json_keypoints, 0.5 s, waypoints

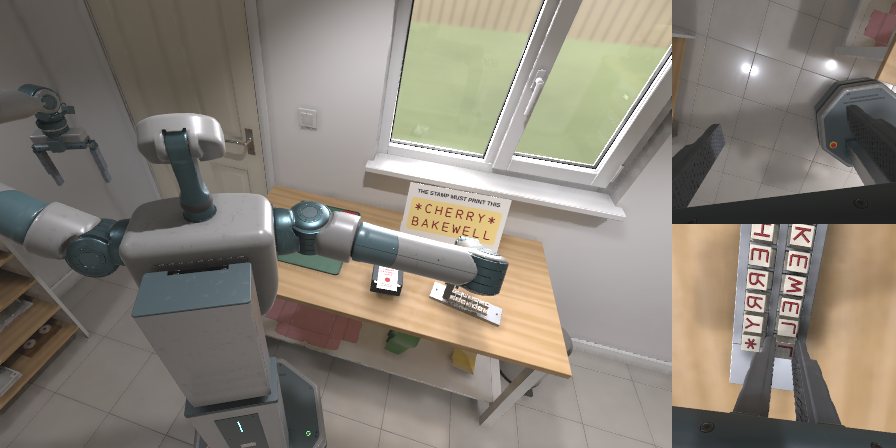R 146 -779 44, 0 0 -100, -79 62 0, 18. L 475 439 457, 0 0 -100, 0 -100 0, 128. Base. Camera -543 -174 1112, 72 -16 -67, -18 -98 4
{"right": {"points": [146.2, -778.7, 163.8, 161.2, -790.4, 43.9, 131.5, -767.2, 43.8]}, "left": {"points": [475.1, 438.6, 576.9, 475.0, 364.6, 456.9, 474.9, 512.6, 456.9]}, "base": [0.0, 0.0, 0.000]}

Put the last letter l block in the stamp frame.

{"right": {"points": [146.4, -778.4, 155.2, 154.6, -784.8, 35.3, 138.8, -772.5, 35.2]}, "left": {"points": [474.7, 439.0, 576.8, 474.6, 364.9, 456.9, 474.5, 512.9, 456.8]}}
